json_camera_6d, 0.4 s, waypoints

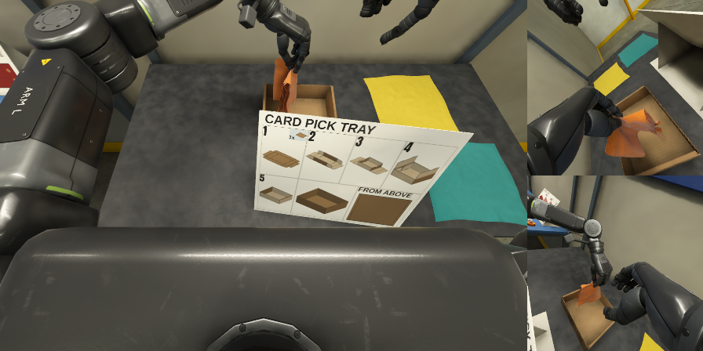R 200 -268 331, -35 28 89, -48 -87 9, 44, tips 15 17 124, 21 76 126, 4 76 126, -13 77 122, -27 79 109. L 80 -297 517, 12 39 91, -99 1 13, 0, tips 14 -43 124, 22 -54 126, 2 -50 125, -13 -47 122, -28 -49 109. Base. Head 0 66. Camera 574, 0 -39 -92
{"right": {"position": [0.200, -0.268, 0.331], "rotation": [-0.804, 0.401, -0.439, -0.482, -0.872, 0.088], "gripper": 0.044, "thumb": [0.015, 0.017, 0.124], "index": [0.021, 0.076, 0.126], "middle": [0.004, 0.076, 0.126], "ring": [-0.013, 0.077, 0.122], "little": [-0.027, 0.079, 0.109]}, "left": {"position": [0.080, -0.297, 0.517], "rotation": [-0.039, 0.919, -0.392, -0.992, 0.012, 0.127], "gripper": 0.000, "thumb": [0.014, -0.043, 0.124], "index": [0.022, -0.054, 0.126], "middle": [0.002, -0.050, 0.125], "ring": [-0.013, -0.047, 0.122], "little": [-0.028, -0.049, 0.109]}, "base": [0.000, 0.000, 0.000], "head": [0.001, 1.152]}

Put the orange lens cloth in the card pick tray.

{"right": {"position": [0.200, -0.268, 0.330], "rotation": [-0.804, 0.402, -0.438, -0.483, -0.871, 0.087], "gripper": 0.044, "thumb": [0.015, 0.018, 0.124], "index": [0.021, 0.076, 0.126], "middle": [0.004, 0.076, 0.126], "ring": [-0.013, 0.077, 0.122], "little": [-0.027, 0.079, 0.109]}, "left": {"position": [0.160, -0.290, 0.538], "rotation": [-0.035, 0.921, -0.388, -0.984, 0.037, 0.177], "gripper": 0.000, "thumb": [0.021, -0.084, 0.099], "index": [0.019, -0.029, 0.114], "middle": [0.005, -0.038, 0.118], "ring": [-0.013, -0.047, 0.122], "little": [-0.028, -0.050, 0.109]}, "base": [0.000, 0.000, 0.000], "head": [0.001, 1.151]}
